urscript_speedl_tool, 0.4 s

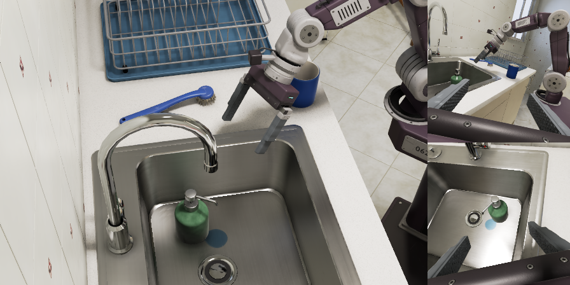R 69 991 931, -45 84 -32, -58 0 82, 110. L 511 919 646, -67 13 73, 74 0 68, 110. Camera 1995, 0 74 67, 100 0 0

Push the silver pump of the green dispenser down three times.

halt
